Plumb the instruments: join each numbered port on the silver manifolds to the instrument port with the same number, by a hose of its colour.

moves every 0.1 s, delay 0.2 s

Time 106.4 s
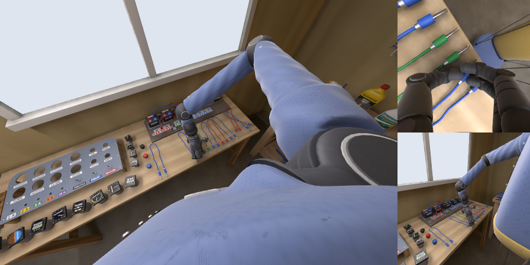C557 R503710347522595479481483403000t500488657i515502657m485515660e566568398 E476557

hold
Rt500507496i500497499
R499500499501500499500
hold
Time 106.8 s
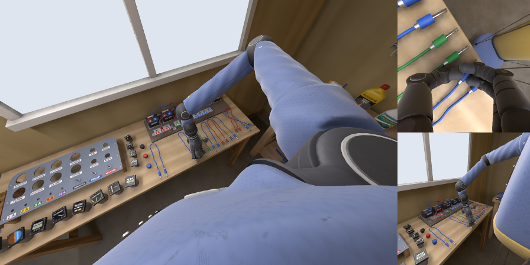C557 R503710347522595479481483403000t500488657i515500658m485514660e566568398 E476557

hold
hold
hold
hold
hold
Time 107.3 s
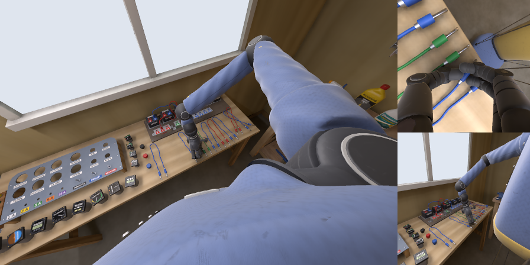C557 R503710347522595479481483403000t500488657i515500658m485514660e566568398 E476557

hold
R499500499
hold
hold
hold
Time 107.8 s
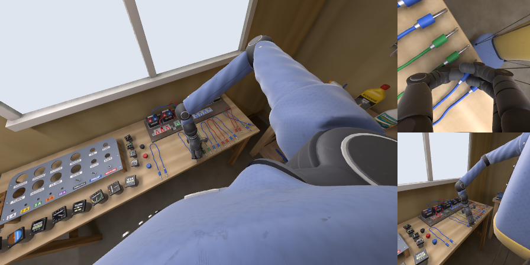C557 R503710347522595479481483403000t500488657i515500658m485514660e566568398 E476557

R500487499502499501500
R500472501503498503500
R499457507505496506500t500506497i500498499
R497450516507494509500t500505498i500499500m500493497e532462499
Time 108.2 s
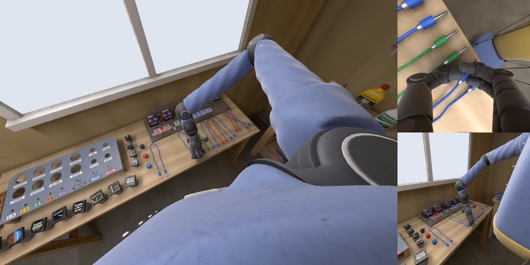C557 R503709347522595480482483403000t500488657i515500658m485514660e567567398 E476557

R494458532509491513500e543465495
R491471547510489516500t500506497i500498499m500492497e555475490
R490480556510488518500t500507496m500491496
R489481558509488520500t500508495i500497498
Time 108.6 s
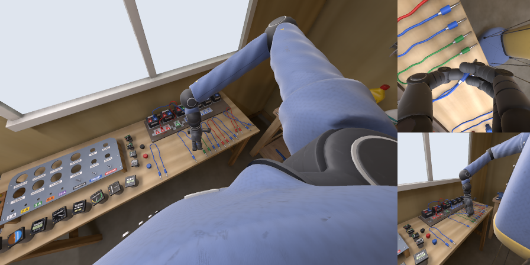C557 R501690358507599492495493400000t500488658i515501658m485514661e579553398 E476557

R489482558509488520500
R489481559508489521500i500496498m500490495e565497473
R489480559507489521500e559500472
R489480559507488522500
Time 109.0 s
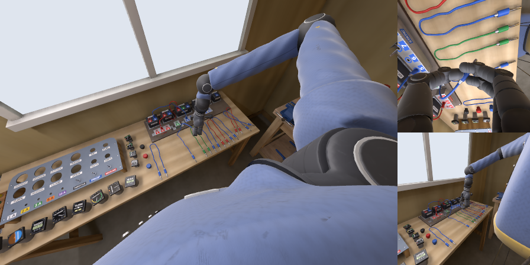C557 R496683382481598504512506401000t500488658i515500658m485514661e605549390 E476557

R489482559506488522500e544510475
R489486559505488522500e528510483
R487503554503490518500
R487521545502493513500
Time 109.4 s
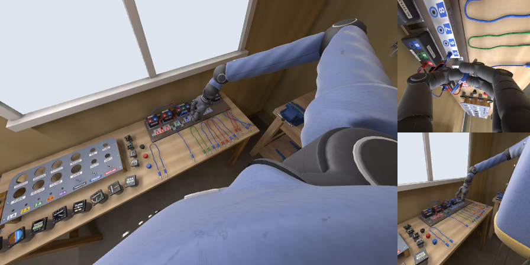C557 R491676404456590505524518405000t500488658i515500658m485514661e624550381 E476557

R489527530501497508500
R493524515
R497513504
R499504499
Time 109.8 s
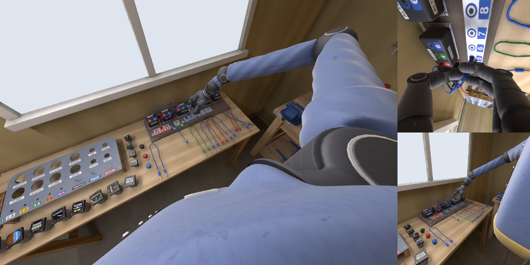C557 R485681423439580501531525408000t500488658i515500658m485514661e623555380 E476557

Rt500506497i500499500m500492497
hold
hold
hold
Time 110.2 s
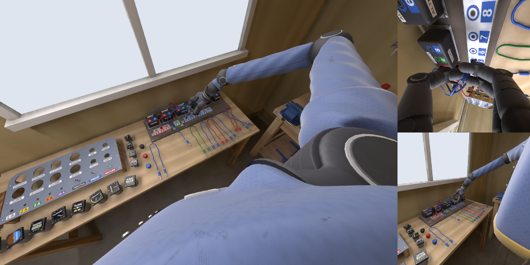C557 R485684424439579502530526408000t500488658i515500658m485514661e622558381 E476557

hold
hold
hold
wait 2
R500498499
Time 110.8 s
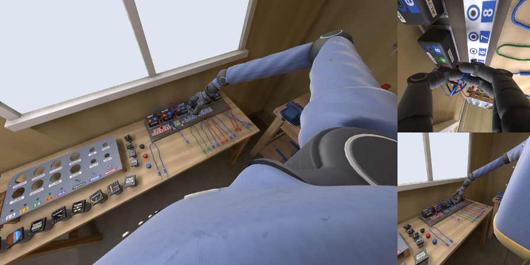C557 R485684424439579502530526408000t500488658i515500658m485514661e622558381 E476557

hold
hold
hold
R498504501
R497510504
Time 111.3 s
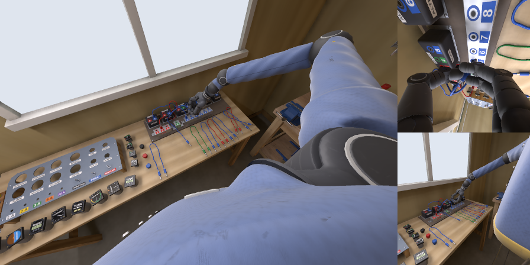C557 R485684424439579502530526408000t500488658i515500658m485514661e622558381 E476557

R497513505
R497511505e491505504
R498506503
hold
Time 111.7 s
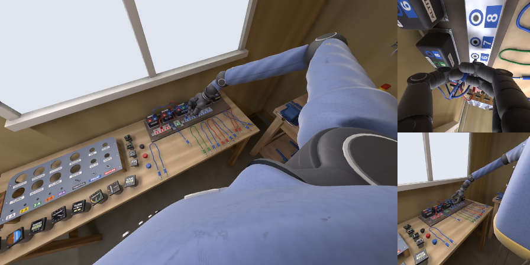C557 R484688426439579502530525408000t500488658i515500658m485514661e620560382 E476557

hold
hold
hold
hold
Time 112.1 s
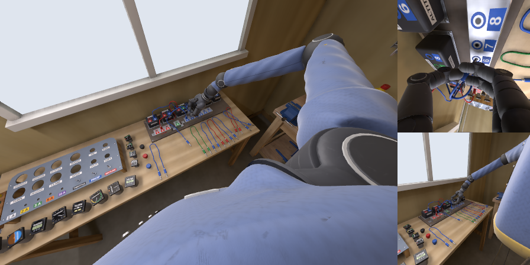C557 R484690427439579502530526408000t500488658i515500658m485514661e618561383 E476557

hold
R495503497
R491506496
R490506496
R493503497
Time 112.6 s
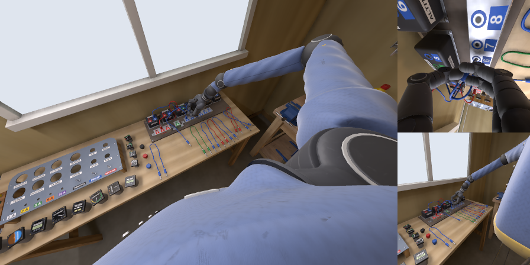C557 R483691427439579502530526408000t500488658i515500658m485514661e618561383 E476557

R495502497
R496501497
R497501497
Rt500508495m500492496
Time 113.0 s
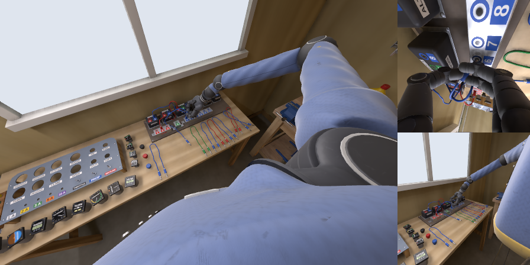C557 R480693426439579502530526408000t500488659i515500658m485514661e615563384 E476557

R499501498
R500501498t500509494i500498499m500491495
R503498497
R506495496i500499500
R508494496i500499501m500491496
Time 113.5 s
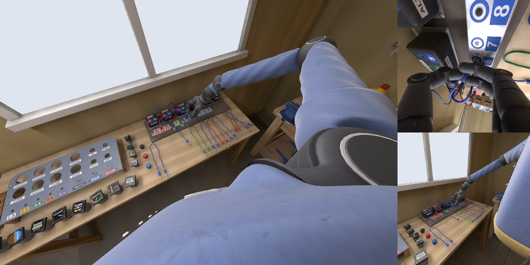C557 R480694426439579502530526408000t500488658i515499657m485513661e615564384 E476557

R509495497t500507495i500499499m500492496
R509497497
R509499497t500508495i500497498m500491496
R507499498i500498499m500492496
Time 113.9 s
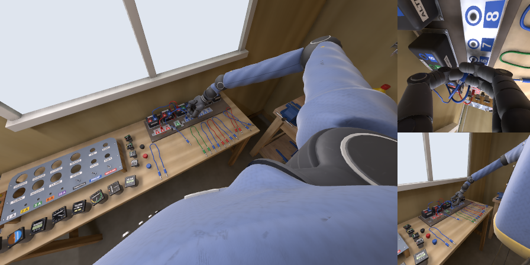C557 R483692425439579502530526408000t500488658i515500659m485513661e618563383 E476557

R505500498t500507495
R503499498
hold
hold
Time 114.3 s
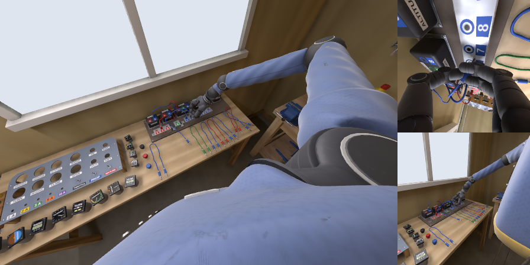C557 R486693425439579502530526408000t500488658i515500658m485513661e621563381 E476557

hold
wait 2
R499495499
R498491500
R495488502
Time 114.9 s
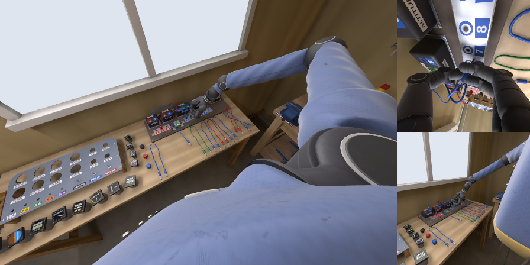C557 R487693424439579502530526408000t500488658i515500658m485513661e621562381 E476557

R493487505
R493489505e494495504
R495493503e495498503
R497496501e498500501
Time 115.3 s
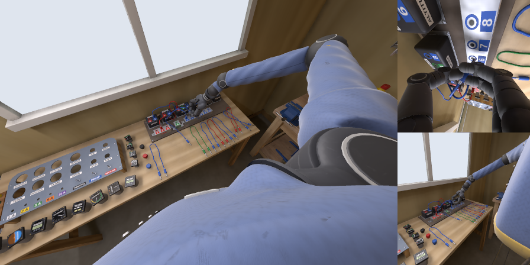C557 R485689426439579502530526408000t500488658i515500658m485513661e620561382 E476557

Re498501501
hold
hold
hold
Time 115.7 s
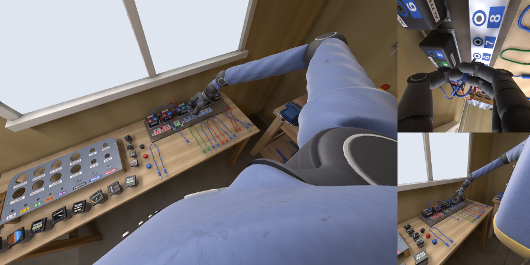C557 R484687427439579502530526408000t500488658i515500658m485513661e619560382 E476557

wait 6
R498503497
R496507496
R495509495
R495509496
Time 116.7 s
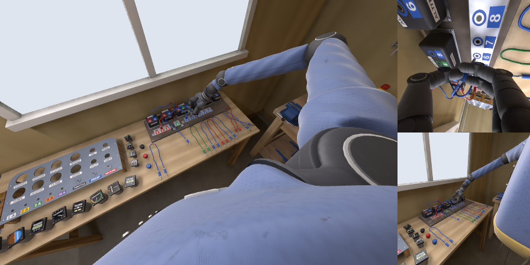C557 R484688427439579502530526408000t500488658i515500658m485513661e619560382 E476557

R494508496
R493505496501500501500
R493504497
R495503497
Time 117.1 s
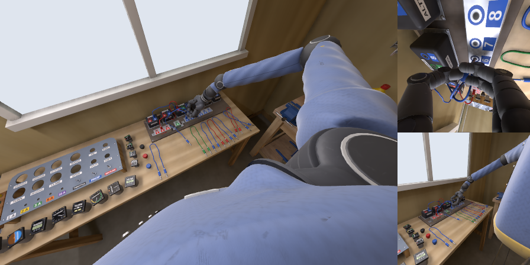C557 R482692425439579502530525408000t500488658i515500658m485513661e617563383 E476557

R496502497
R497502497t500508495
Rt500510494m500492497
R499501497i500498500m500491496
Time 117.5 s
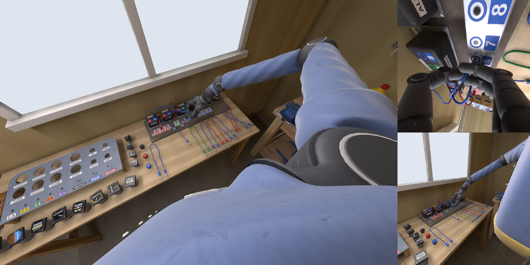C557 R480694425438579502530526408000t500488658i515499657m485513660e616564384 E476557

R502499497
R505497496t500510493
R507495497
R509495497t500507495i500499500m500493497
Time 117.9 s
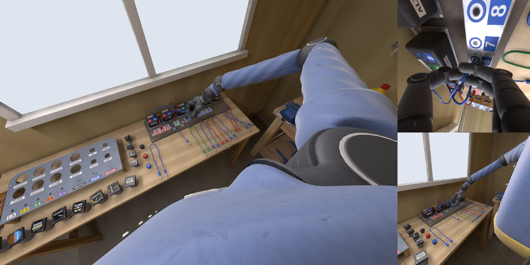C557 R481694425438579502530526408000t500488658i515499657m485513661e616564383 E476557

R510497497i500499499e505496498
R509499498e504498498
R507499499
R506500499t500509494i500498499m500491496
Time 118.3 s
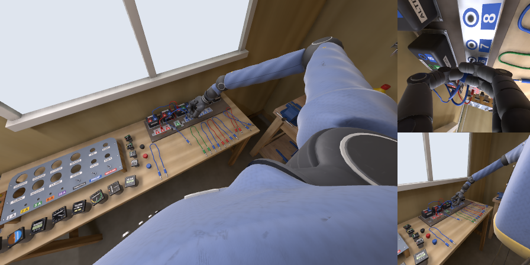C557 R484693424438578503530527408000t500488658i515499658m485514661e619563382 E476557

R504500498m500490495
Rt500507496i500499500m500492496
Rt500508495i500499499m500491495
Rt500509494i500498499m500490495
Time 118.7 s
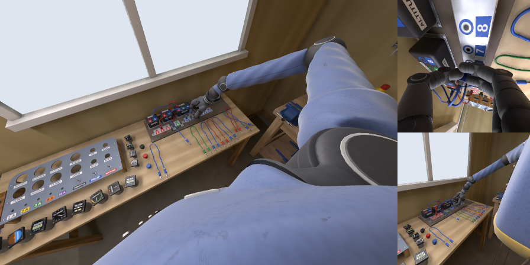C557 R486693424438578502530526408000t500488658i515499658m485515662e621563381 E476557

R500499499t500510494i500496497m500488494
R500501499t500516489i500491494m500483490
R500503499t500520486i500488492m500479488
R501504499
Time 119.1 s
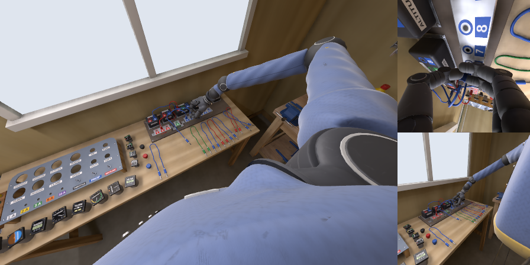C557 R487693424438578503530526408000t500488658i515499658m485515662e621563381 E476557

R501506499
R501507499
R500508498
R501509498
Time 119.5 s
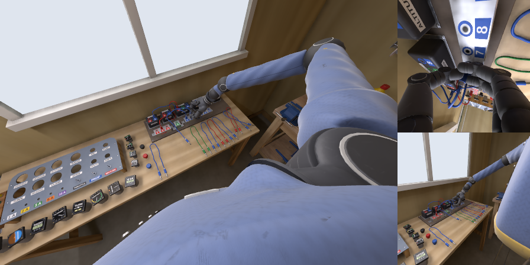C557 R486694425438578503530527408000t500488658i515497657m485515661e621564382 E476557

R501511498500500498500
R501509498500500494500
R501507498500500489500
R501508498499500486500
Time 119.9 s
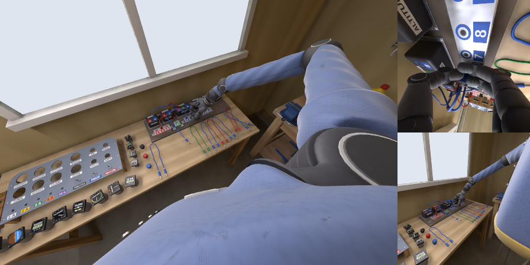C557 R486696425439579502530526408000t500489658i515497657m485514661e620565382 E476557

R502510497499500485500
R502511497499500485500
R503512497500500486500
R503511498500500490500
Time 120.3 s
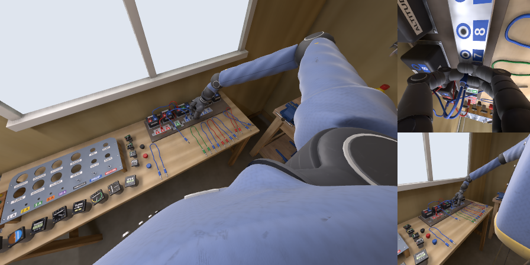C557 R487698425453588502534520408000t500489657i515497656m485514661e612561387 E476557

R504512498
R504513497
R504515497500500499500
R504517497
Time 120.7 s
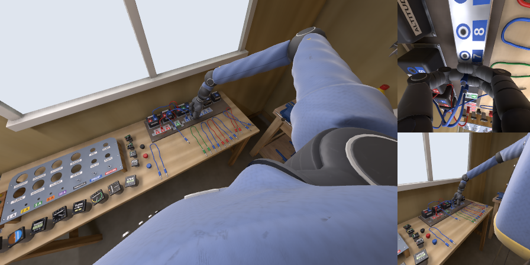C557 R487699425462592501535516408000t500489657i515496656m485514661e605559390 E476557

R499499500500500500500
hold
R499500499
hold
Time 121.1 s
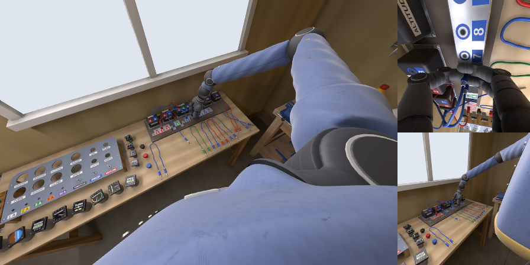C557 R487698425462593500535514407000t500489657i515497656m485515661e604559391 E476557

hold
Rt500518488m500480489
Rt500509495i500496497m500490495
R499499499t500499500i500501500m500499500
R499498499t500498500i500502500m500501500
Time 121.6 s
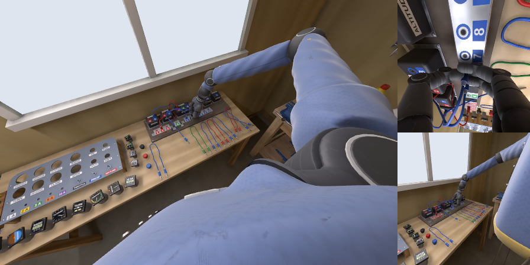C557 R487698424462592501535515407000t500489657i515497656m485515661e605559390 E476557

R499497498501500499500t500497500i500502500m500502500
R498494498503500495500t500497500i500503500m500503500
R498489497506500490500t500494500i500513501m500506499
R497483496510501484500t500496500i500516502m500504498
